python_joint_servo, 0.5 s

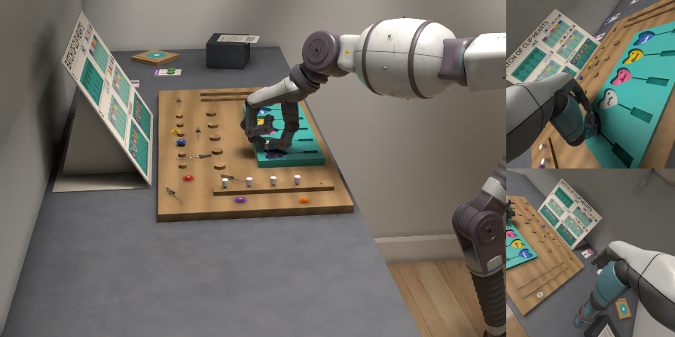R joints 26 143 -35 123 -22 7 153, 537 -547 283, 0 0 -100, 100 0 0, 119, tips 21 -14 152, 30 130 154, 6 130 155. L joints 100 33 -90 99 52 -46 22, 761 -48 40, 15 3 -99, -61 79 -7, 0, tips 24 -43 133, 27 -71 135, 9 -55 79. Torso joints 442. Camera 1542 1374 696, -43 -81 -40, -88 47 0
right.servo_j([0.455, 2.491, -0.608, 2.146, -0.381, 0.113, 2.662])
right.gripper.move(0.119)
right.move_thumb(0.021, -0.014, 0.152)
right.move_index(0.030, 0.130, 0.154)
right.move_middle(0.006, 0.130, 0.155)
left.servo_j([1.739, 0.571, -1.574, 1.729, 0.909, -0.807, 0.391])
left.gripper.move(0.000)
left.move_thumb(0.024, -0.043, 0.133)
left.move_index(0.027, -0.071, 0.135)
left.move_middle(0.009, -0.055, 0.079)
torso.move(0.442)

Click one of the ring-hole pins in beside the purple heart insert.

left.servo_j([1.736, 0.576, -1.575, 1.732, 0.906, -0.804, 0.390])
left.move_thumb(0.026, -0.056, 0.126)
left.move_index(0.029, -0.058, 0.128)
left.move_middle(0.009, -0.055, 0.081)
